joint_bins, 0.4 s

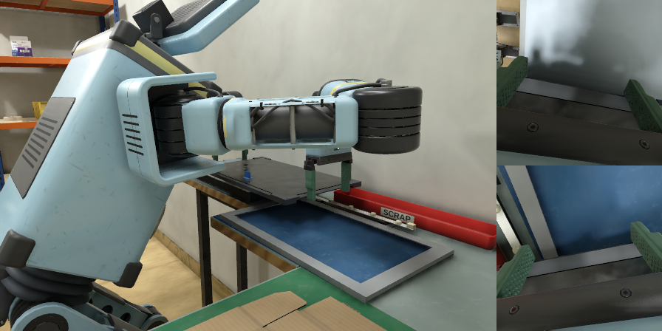R joints 126 61 -92 121 -88 94 -26, 440 -290 83, -1 -5 -100, -100 8 1, 110. L joints 126 41 -92 111 92 -93 -24, 478 179 84, 0 6 -100, 100 -8 0, 110. Torso joints 342. Base. Camera -221 -806 332, 61 77 -22, 78 -62 -2

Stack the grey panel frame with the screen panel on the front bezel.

127 186 130 136 126 132 78 255 130 79 126 124 130 133 173 255 130 128 128 128
